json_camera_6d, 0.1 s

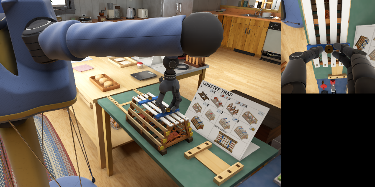R 148 79 1161, 1 88 47, 89 -22 40, 30, tips 0 -27 177, 15 25 178, -15 25 178. Camera 1575, 1 -89 -45
{"arm": {"position": [0.148, 0.079, 1.161], "rotation": [-0.455, -0.415, 0.788, 0.890, -0.219, 0.399], "gripper": 0.030, "thumb": [0.000, -0.027, 0.177], "index": [0.015, 0.025, 0.178], "middle": [-0.015, 0.025, 0.178]}}

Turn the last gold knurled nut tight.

{"arm": {"position": [0.147, 0.079, 1.161], "rotation": [-0.531, -0.397, 0.748, 0.847, -0.253, 0.467], "gripper": 0.030, "thumb": [0.000, -0.026, 0.176], "index": [0.015, 0.025, 0.178], "middle": [-0.015, 0.025, 0.178]}}
